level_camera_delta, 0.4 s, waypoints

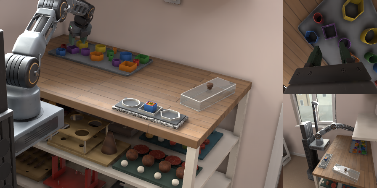R -263 743 2172, -22 92 32, 83 0 56, 52. Base. Camera 827, 3 42 91, 100 -7 0

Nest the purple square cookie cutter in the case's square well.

R471515548503491503500 B500500500
